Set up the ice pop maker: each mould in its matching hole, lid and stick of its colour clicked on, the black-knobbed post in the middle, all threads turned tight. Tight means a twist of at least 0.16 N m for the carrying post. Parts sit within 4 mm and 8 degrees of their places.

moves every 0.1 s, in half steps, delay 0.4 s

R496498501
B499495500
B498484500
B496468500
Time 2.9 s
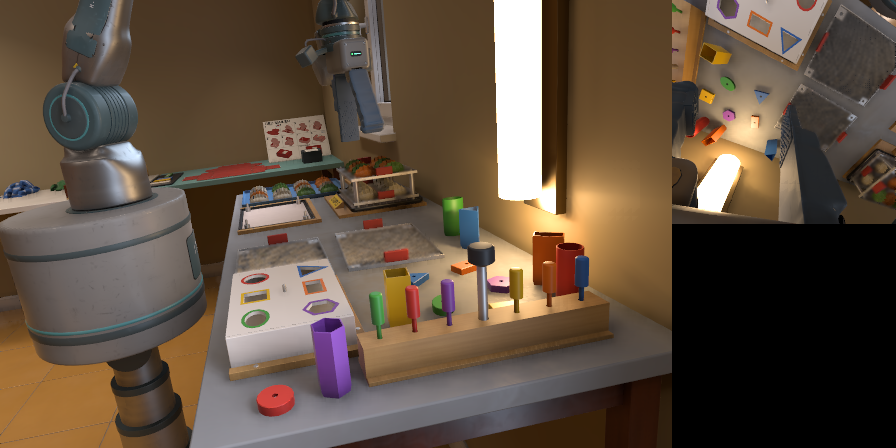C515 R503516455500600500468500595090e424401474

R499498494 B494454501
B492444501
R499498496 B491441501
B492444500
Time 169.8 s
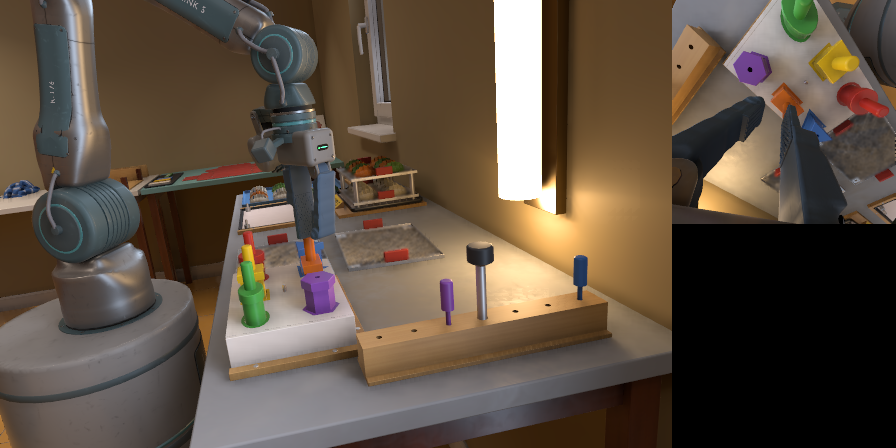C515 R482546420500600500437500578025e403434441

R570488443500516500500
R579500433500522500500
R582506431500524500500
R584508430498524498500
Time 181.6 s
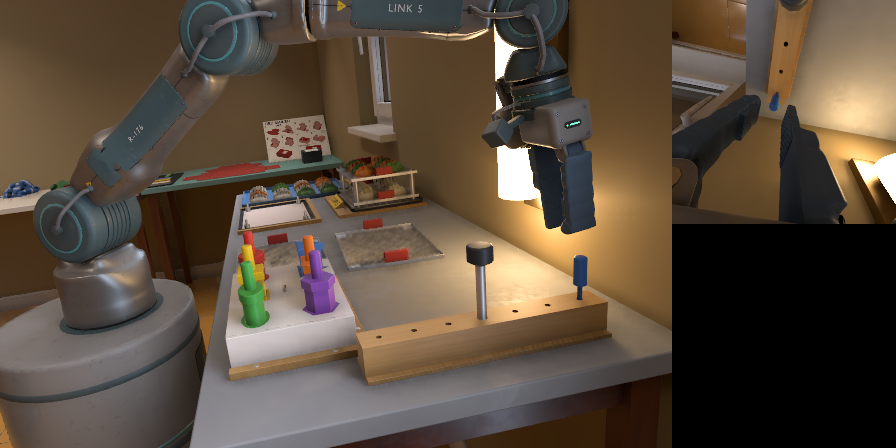C515 R566544394516599501494500600030e463472422

hold
hold
hold
R496494503
hold
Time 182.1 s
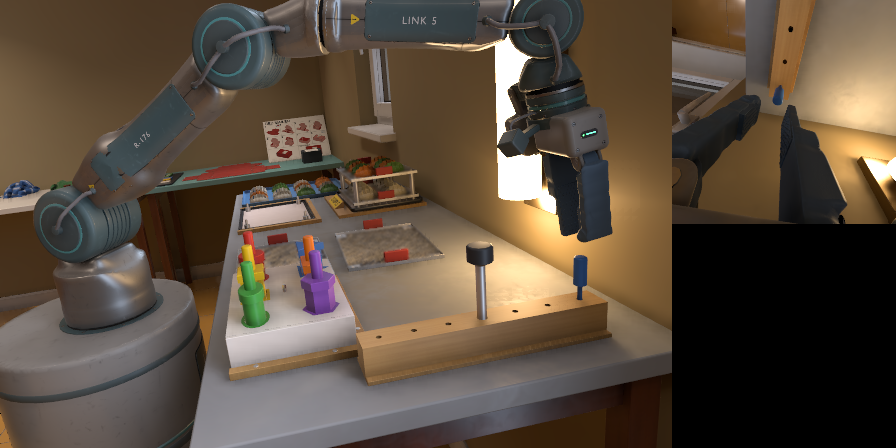C515 R569547394518598501494500600030e467477421

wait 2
R498510500
R496524499498500500500
R496538499
R496542501
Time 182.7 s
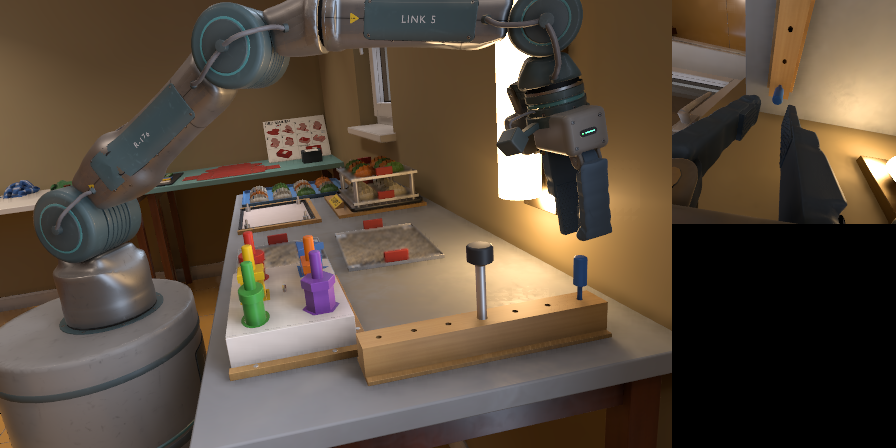C515 R569546394518598501494500600030e467477421

R498544500500500500500
R498538500
R496528501
R496516499
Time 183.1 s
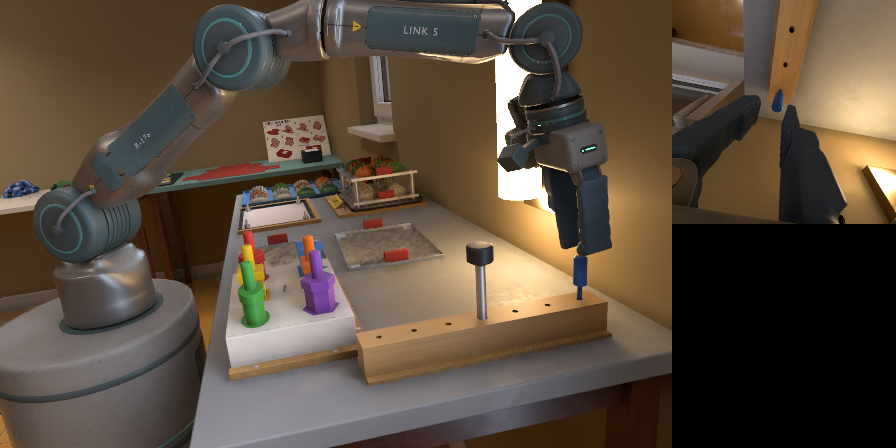C515 R569552393517598501494501600030e467478421

R496506499
hold
hold
R498496502500500500470
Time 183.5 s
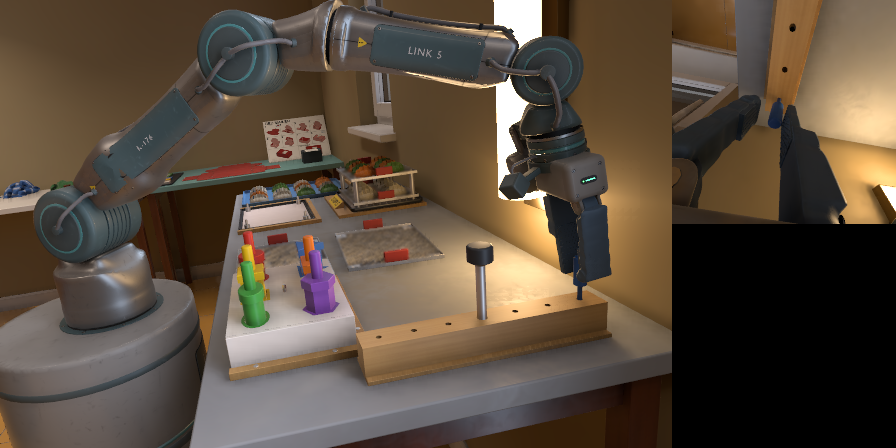C515 R569560393517599501494500600030e468479421

hold
hold
hold
hold
hold
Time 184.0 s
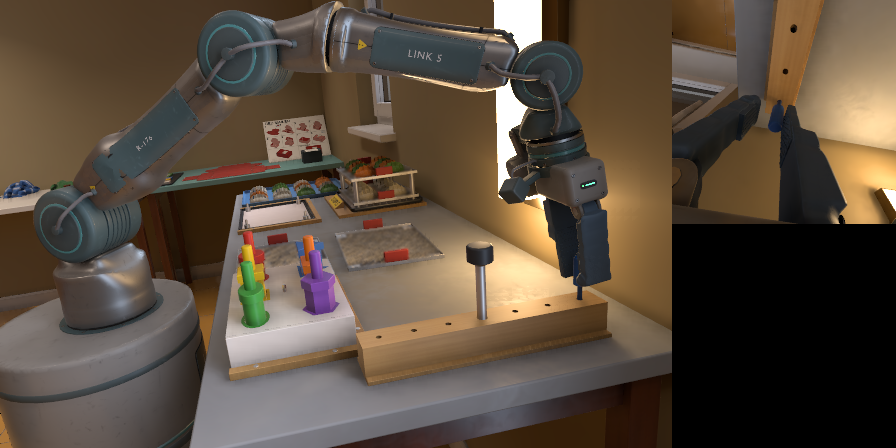C515 R569561393517599501494500600030e469480420

R496494501
R496480501
R496460503
R493432505
R483416511
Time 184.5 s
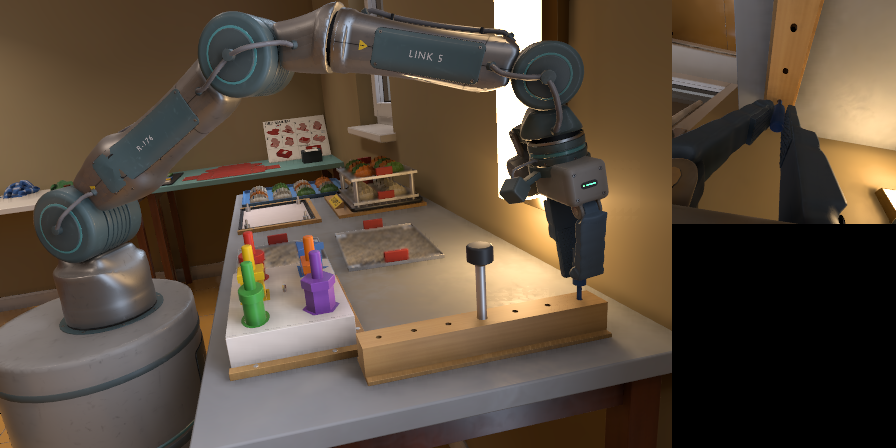C515 R569561393517599501494500600014e469480420

R453422525
R421444541500498500500
R403464552500496500500
R399474554500496502500
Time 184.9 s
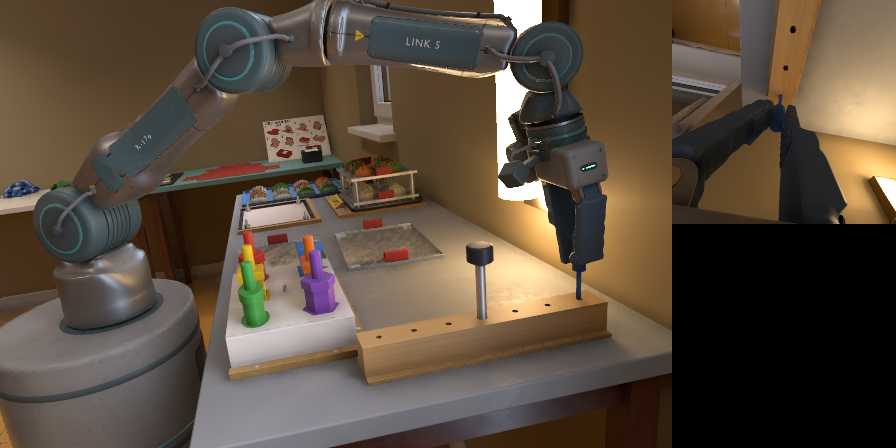C515 R569554393517599501494500600014e467478421

R401480554500496502500
R401482554
R399482554500496502500
R399482554
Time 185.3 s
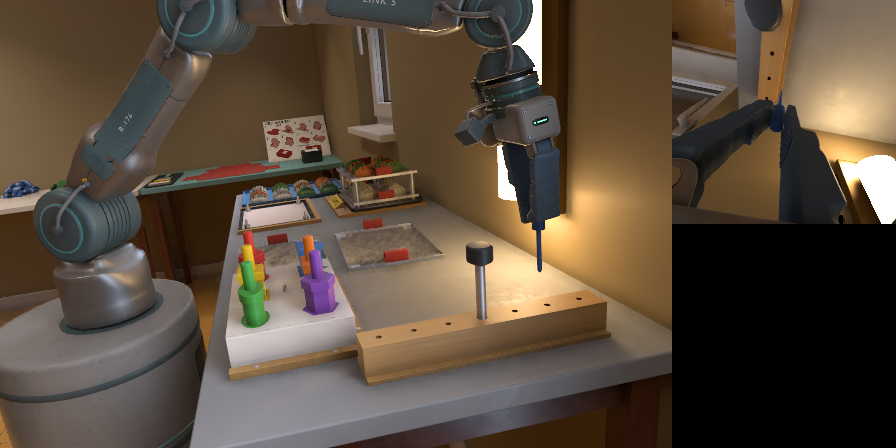C515 R556542400518598501493501600014e454461426

R399482554500496502500
R399482554
R399482554502496502500
R401482554
